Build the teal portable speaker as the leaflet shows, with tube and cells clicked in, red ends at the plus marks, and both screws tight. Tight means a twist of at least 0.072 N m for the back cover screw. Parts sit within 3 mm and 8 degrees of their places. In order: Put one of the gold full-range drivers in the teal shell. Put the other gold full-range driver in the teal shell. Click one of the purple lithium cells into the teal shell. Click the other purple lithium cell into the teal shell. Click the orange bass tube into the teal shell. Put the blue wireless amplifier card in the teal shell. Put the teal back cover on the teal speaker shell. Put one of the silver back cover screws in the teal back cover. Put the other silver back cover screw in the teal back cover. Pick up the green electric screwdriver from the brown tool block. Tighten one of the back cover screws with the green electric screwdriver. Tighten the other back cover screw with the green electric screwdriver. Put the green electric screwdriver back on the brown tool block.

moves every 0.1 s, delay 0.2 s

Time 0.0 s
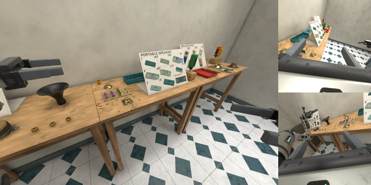C533 R556539285409507542542526587110e605585210 L439521322579507561562499421110e399585264 E500533

hold
L497501496
L491503491
L484510485
L479518479
L477523476
L478524477
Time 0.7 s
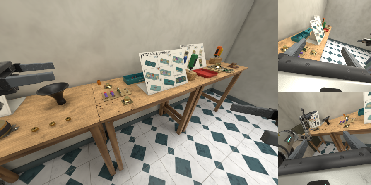C533 R556539285409507542542526587110e605585210 L432526316579507562562499421110e399589257 E500533

L482522482
L488518488
L494512494
L498505498
hold
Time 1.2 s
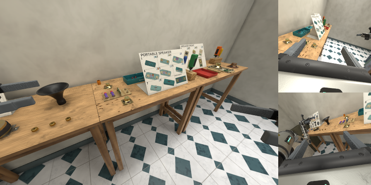C533 R556539285409507542542526587110e605585210 L424536307579507561562499421110e403596248 E500533

hold
hold
R500497500e500497500 L500497500e502497503
R500491500e500491500 L500491500e502491503
R500485500e500485500 L500485500e501485500
R500480500e500480500 L500480500e499480500
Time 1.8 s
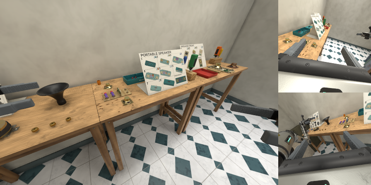C533 R556539285409507542542526587110e605585210 L424536307579507561562499421110e404596249 E500533

R500476500e502477502 L500476500e498477501
R500473500e504476503 L500473500e496476502
R500476500e502478502 L500476500e498478501
R500480500e500480500 L500480500e500480500
R500480500e500481500 L500481500e500480500
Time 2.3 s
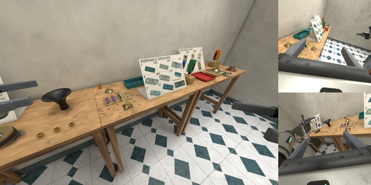C533 R556537285409507542542526587110e606584211 L424534307579507561562499421110e403595249 E500533

R500481500e499481500 L500481500e501481500
R500481500e499480500 L500480500e501480500
R500480500e500480499 L500480500e500480500
R500481500e500480499 L500481500e501481499
R500480500e500480500 L500480500e500480500
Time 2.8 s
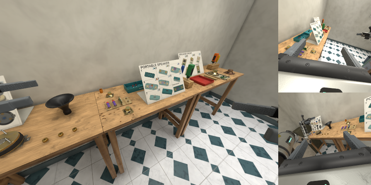C533 R556537285409507542542526587110e606584211 L424534307579507561562499421110e403595249 E500533

R500480500e500480500 L500480500e500480500
R500481500e499481500 L500481500e501481500
R500480500e499481500 L500480500e500480500
R500480500e500480500 L500480500e500480500
R500481500e500480500 L500481500e500481500
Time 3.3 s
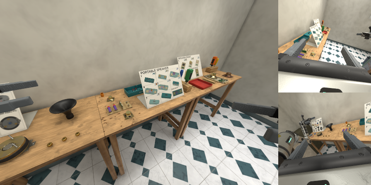C533 R556537285409507542542526587110e606584211 L424534307579507561562499421110e403595249 E500533

R500484500e498482498 L500484500e502482499
R500488500e495485497 L500488500e505485497
R500494500e497492498 L500494500
Re500498499
hold
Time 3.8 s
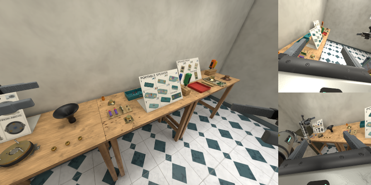C533 R556539285409507542542526587110e605585210 L424536307579507561562499421110e404596248 E500533

hold
hold
hold
B503500497
B511500488
B522500478
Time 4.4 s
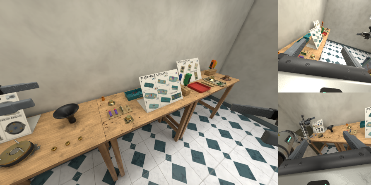C533 R556539285409507542542526587110e605585210 L424536307579507561562499421110e404596249 E500533

B532499468
B541498458
R501500500 B549498450
L501500502 B555497443
B560497438
